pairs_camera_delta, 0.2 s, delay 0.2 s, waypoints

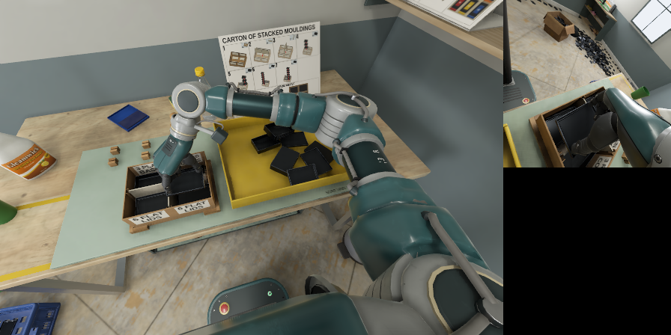R -184 34 529, 0 56 83, -68 61 -41, 55, tips 14 -2 125, 13 94 126, 6 43 74, -10 41 66, -21 39 59. Base. Camera 579, 0 -56 -83

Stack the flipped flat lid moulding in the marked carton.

position x=+4 y=+16 z=+1 rotation rx=-0.1 ry=-0.7 rz=-0.8 grip=+11 thumb thumb_x=+1 thumb_y=-7 thumb_z=-1 index index_x=+0 index_y=+7 index_z=-2 middle middle_x=+0 middle_y=+0 middle_z=+0 ring ring_x=+0 ring_y=+0 ring_z=+0 little little_x=+0 little_y=+0 little_z=-1 | base forward=+0 left=+0 turn_left=-0.1
